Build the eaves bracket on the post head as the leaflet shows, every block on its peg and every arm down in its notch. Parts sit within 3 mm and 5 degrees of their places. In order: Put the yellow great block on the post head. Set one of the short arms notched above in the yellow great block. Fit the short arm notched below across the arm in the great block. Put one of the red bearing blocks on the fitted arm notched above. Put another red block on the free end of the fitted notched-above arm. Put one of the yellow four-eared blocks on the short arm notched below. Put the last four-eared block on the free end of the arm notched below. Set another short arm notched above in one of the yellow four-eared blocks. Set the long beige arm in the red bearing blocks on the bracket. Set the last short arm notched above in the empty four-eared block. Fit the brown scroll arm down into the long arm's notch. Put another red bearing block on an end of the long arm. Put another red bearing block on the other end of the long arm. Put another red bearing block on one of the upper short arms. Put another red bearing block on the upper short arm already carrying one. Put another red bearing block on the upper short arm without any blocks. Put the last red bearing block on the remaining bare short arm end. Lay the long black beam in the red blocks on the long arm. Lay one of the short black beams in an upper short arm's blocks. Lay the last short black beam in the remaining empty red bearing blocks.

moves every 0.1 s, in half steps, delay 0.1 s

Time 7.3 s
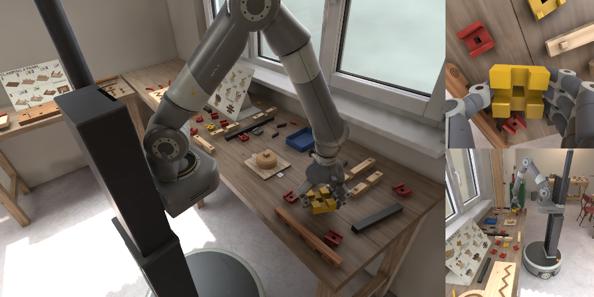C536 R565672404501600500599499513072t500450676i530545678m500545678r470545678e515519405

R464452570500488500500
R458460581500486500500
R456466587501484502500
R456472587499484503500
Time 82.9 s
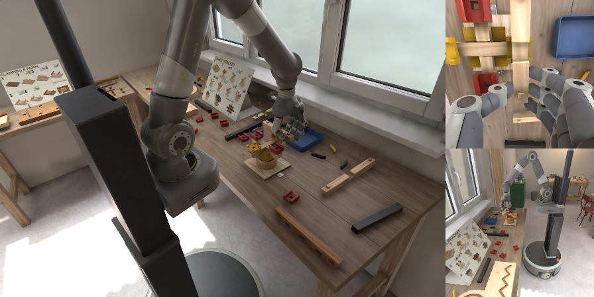C536 R550647468506600504588493547018t500480675i530520678m500522678r470520678e487507429

R502506499
hold
R500500500
hold
Rt500515494i500491497m500489496r500491497
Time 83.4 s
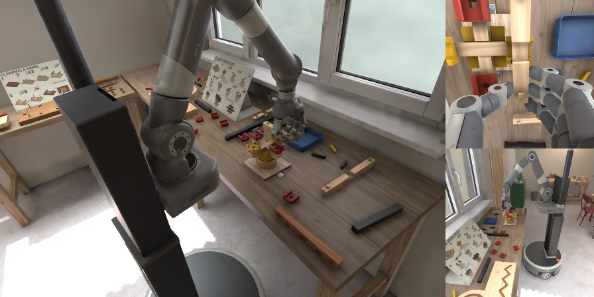C536 R550648468506600504588493547018t500480675i530520678m500522678r470520678e488507430

R500498500t500505498i500497499m500496499r500497499
Rt500499500i500501500m500501500r500501500
R500498500t500498500i500502500m500502500r500502500
R500498500t500497500i500504500m500503500r500504500
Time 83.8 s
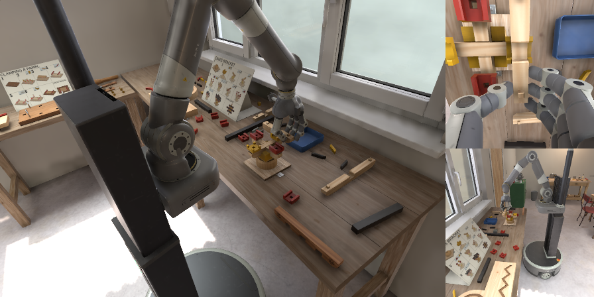C536 R550647468506600504588493547021t500478676i530521678m500523678r470521678e488507430

R500496500t500496500i500504500m500504500r500504500
R500492500t500487500i500512500m500511500r500513500
R500482500t500487500i500511500
R502472499500502500500r500508500
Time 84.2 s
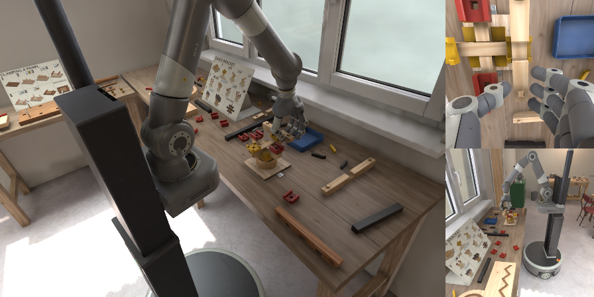C536 R550646468506600504588493547036t500471676i530529678m500530678r470529678e487507429

R507460496500506500500
R517454494498512501500
R538458487498524501500
R560472481498540501500
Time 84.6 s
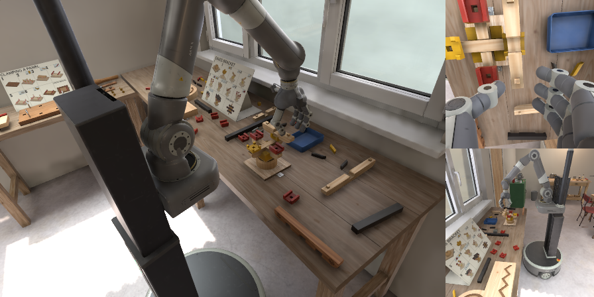C536 R553637467506600503591493541048t500464676i530534678m500535678r470534678e484505427

R579492474498552501500
R588508469500558500500
R591520468500558500500
R591528468500558500500
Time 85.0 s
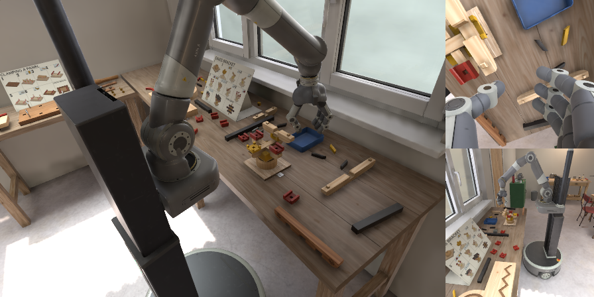C536 R571636461506600500600494502048t500463676i530534678m500535678r470534678e490508430

R590536470500560500500
R590542470500560500500
R588548469500558500500
R586552470501556497500
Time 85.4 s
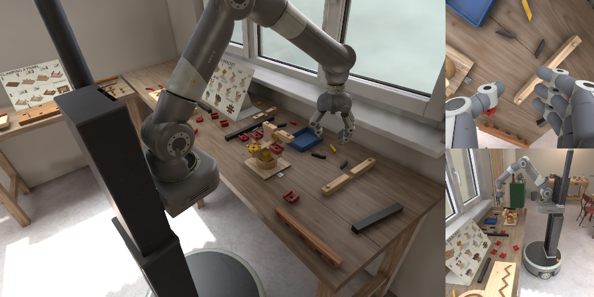C536 R590644454504600498590496457048t500463676i530534678m500535678r470534678e505520437

R584556471501556497500
R580560473502552499500
R571564476502546499500
R559566479501538497500
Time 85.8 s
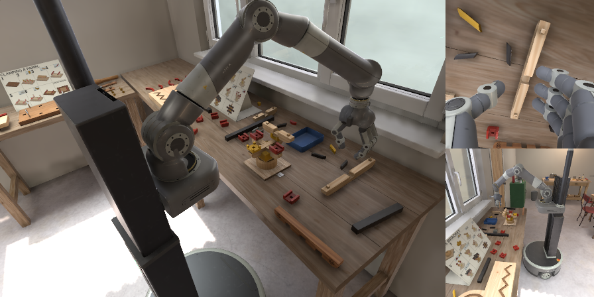C536 R610659447501600496562496422048t500463676i530534678m500535678r470534678e523541442

R538554487501524497500
R517538494501512497500
R505518497
hold
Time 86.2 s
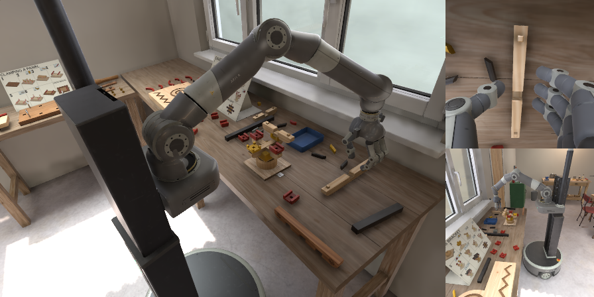C536 R616668445501600496552496415048t500463676i530534678m500535678r470534678e529549442

hold
R498500501
R498504501t500504500i500496500m500495499r500496500
R500520500t500505500i500495500m500494499
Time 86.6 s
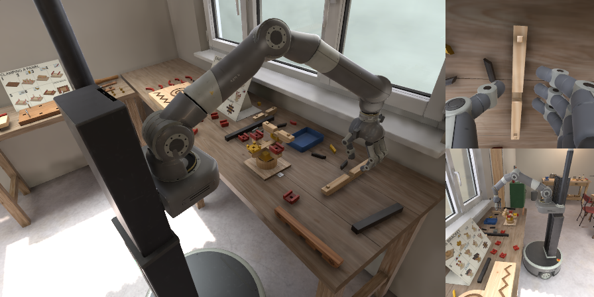C536 R616668445502600496553496415048t500463676i530534678m500535678r470534678e529549442

R500538500i500495500m500495500r500496500
R500544500t500505500i500495500m500496500r500496500
R500538500t500505500i500495500m500496500r500496500
R500526500i500495500m500495500r500496500
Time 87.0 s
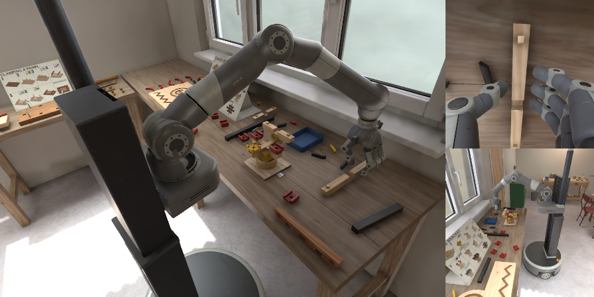C536 R616676445502600496553496415035t500470676i530527678m500528678r470528678e531554443

R500518500t500505500i500495500m500495500r500496500
R500510500t500504500i500495500m500496500r500496500
Rt500504500i500495500m500495500r500496500
R498502501t500504500i500495500m500496500r500496500
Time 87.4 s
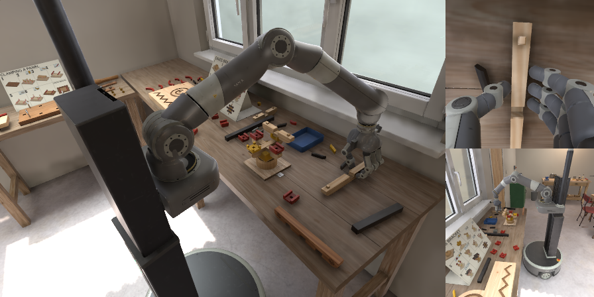C536 R616679445502600496553496415026t500474676i530522678m500523678r470524678e532556443

Rt500504500i500495500m500496500r500496500
Rt500499500i500499500m500495500r500496500
Ri500500499m500501500r500496500
Rt500501500i500499499m500499500r500501500
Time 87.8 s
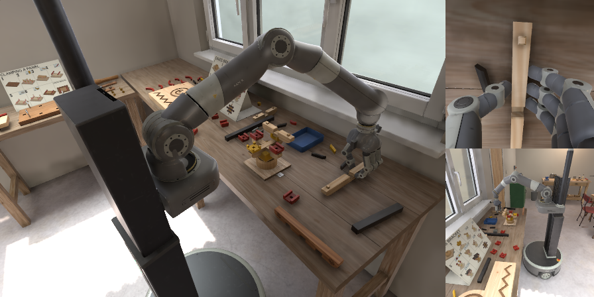C536 R616679445502600496552496415022t500475676i530520678m500520678r470520678e532556443

Rt500511497i500494499m500496499r500498499
Rt500519493i500490497m500491497r500493497
Rt500524490i500487496m500488496r500489496
Rm500488495r500489496
R499500498m500487495
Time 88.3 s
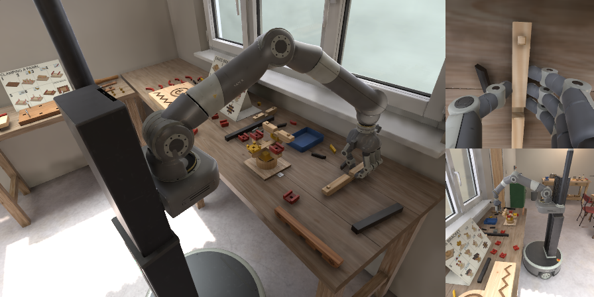C536 R615679445502600496553496415018t500478675i530519678m500519678r470520678e532556443

Rt500521491i500487495
R500500500r500489496
R500498500
R500494500
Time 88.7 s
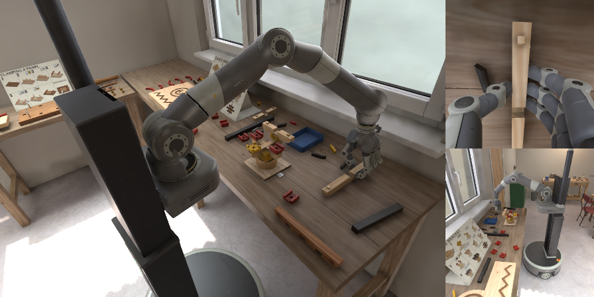C536 R615679445502600496553496415018t500478675i530519678m500519678r470520677e532555443

R500486500
R500474500
R495460503500498500500
R487444506500494500500
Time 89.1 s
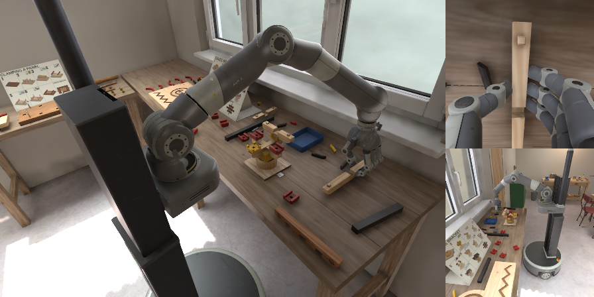C536 R615675445503600496553496415018t500478675i530519678m500519678r470520677e531554443

R471430513500486500500
R451422518498476501500
R437424525498470501500
R428430530498466501500
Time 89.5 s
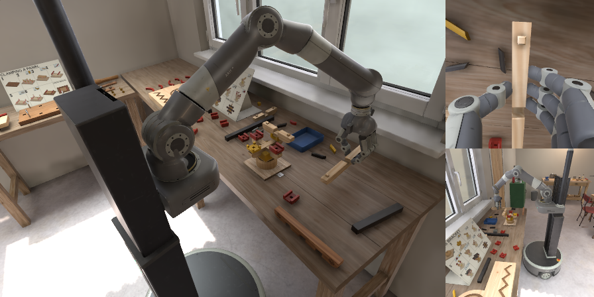C536 R607660448504600497564495423018t500478675i530519678m500519678r470520677e523541443

R421436531499462503500
R418440532499460503500
R416444533498460501500
R412448535498458501500
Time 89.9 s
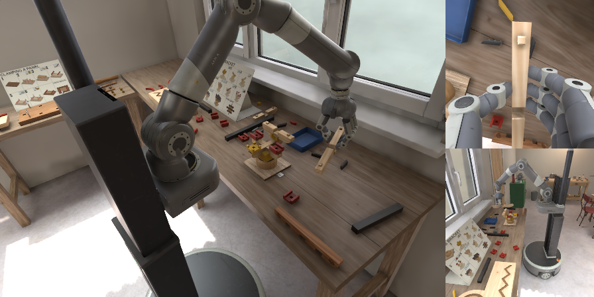C536 R590646455505600498583495444018t500478675i530519678m500519678r470520677e508524441

R411452536499458503500
R411456536499458503500
R411460536498456501500
R407464538498454501500
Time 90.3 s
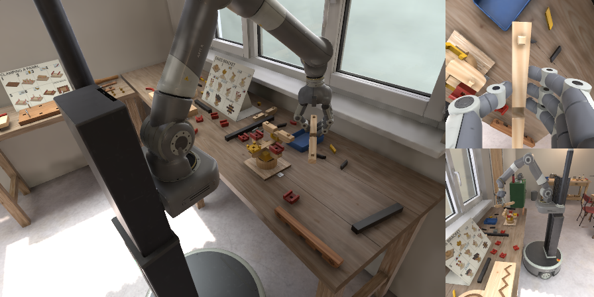C536 R569635464507600500597494478018t500478675i530519678m500519678r470520677e489509434

R404468537499454503500
R405472539499454503500
R405480539498454501500
R404488540498454501500
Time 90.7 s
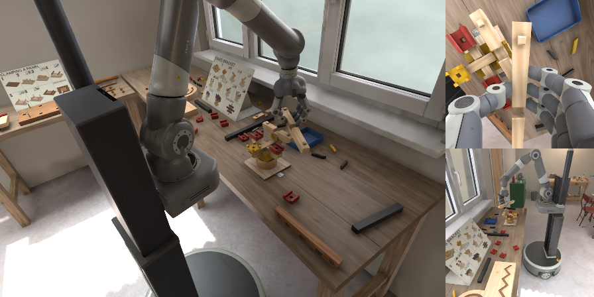C536 R550630471506600501599493508018t500478675i530519678m500519678r470520677e479504429

R404500540499454503500
R407516538499456503500
R421534531500462500500
R442550523500472500500
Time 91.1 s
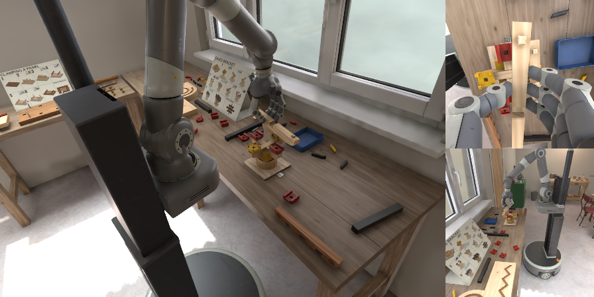C536 R530631480506600503591494541018t500478675i530519678m500519678r470520677e471501424

R466554513501484502500
R483548506501492502500
R495530503
hold
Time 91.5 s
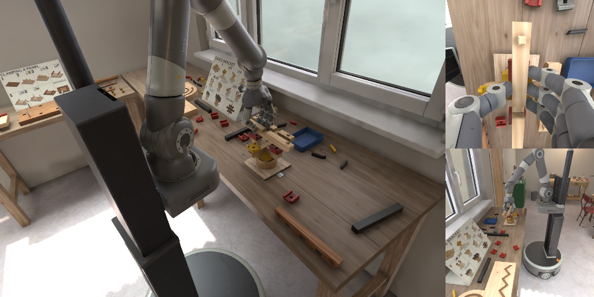C536 R523642482505600503586494551018t500478675i530519678m500519678r470520677e472502429

hold
hold
hold
R502506499
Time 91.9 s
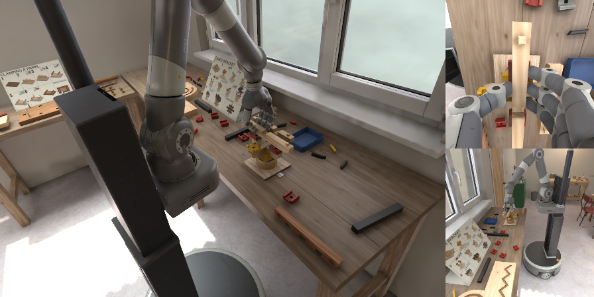C536 R523643483505600504586494551018t500478675i530519678m500519678r470520677e473503430

R502512499497500499500
R502512499
R501508502
R500508500
